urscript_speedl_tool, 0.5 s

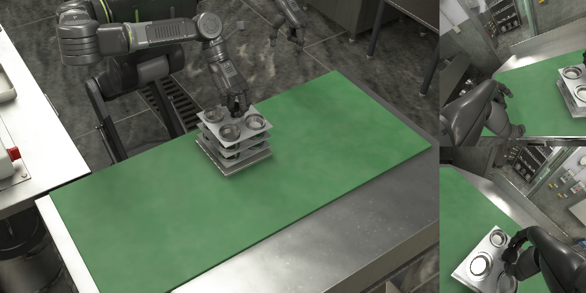R 45 903 1023, 0 100 1, 60 1 -80, 29, tips 14 25 124, 24 69 125, 6 68 125, -10 40 59, -21 40 54. L 193 856 1223, -13 98 -16, -79 0 61, 44, tips 15 -6 124, 15 -87 125, 6 -43 74, -10 -40 66, -21 -38 59. Base. Camera 1079, 1 72 70, 100 -1 0

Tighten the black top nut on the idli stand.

speedl(in_tool([0.000, 0.000, -0.001, 0.00, 0.01, 2.05]), a=5) # right
rq_move(219) # right
set_thumb([0.000, 0.003, -0.001]) # right
set_index([0.000, -0.003, -0.001]) # right
set_middle([0.001, -0.002, -0.002]) # right
set_ring([-0.001, 0.002, -0.003]) # right
set_little([-0.001, 0.002, -0.004]) # right
speedl(in_tool([-0.001, 0.000, 0.000, 0.00, 0.00, 0.00]), a=5) # left
rq_move(139) # left
set_thumb([0.000, 0.000, 0.000]) # left
set_index([0.000, 0.000, 0.000]) # left
set_middle([0.000, 0.000, 0.000]) # left
set_ring([0.000, 0.000, 0.000]) # left
set_little([0.000, 0.000, 0.000]) # left
set_base([0.000, 0.000, 0.000])
